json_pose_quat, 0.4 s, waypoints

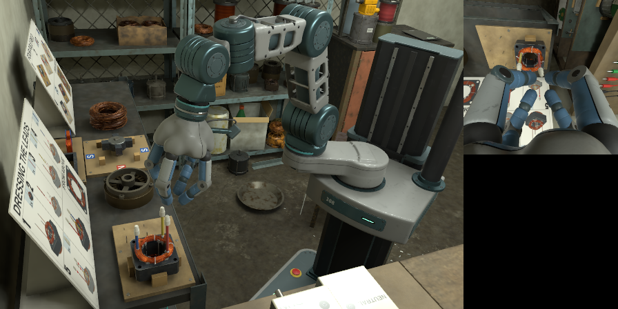R 612 -168 227, 22 -3 -97, 92 32 20, 26, tips 0 -22 157, 22 0 158, 0 22 157, -22 0 158. Base. Camera 1033 282 704, -68 -51 -53, -64 77 8
{"arm": {"position": [0.612, -0.168, 0.227], "rotation": [0.100, 0.579, 0.807, 0.054], "gripper": 0.026, "thumb": [0.000, -0.022, 0.157], "index": [0.022, 0.000, 0.158], "middle": [0.000, 0.022, 0.157], "ring": [-0.022, 0.000, 0.158]}, "base": [0.000, 0.000, 0.000]}

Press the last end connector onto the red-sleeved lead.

{"arm": {"position": [0.582, -0.165, 0.242], "rotation": [0.229, 0.564, 0.784, 0.125], "thumb": [0.000, -0.022, 0.156], "index": [0.022, 0.000, 0.157], "middle": [0.000, 0.023, 0.157]}}
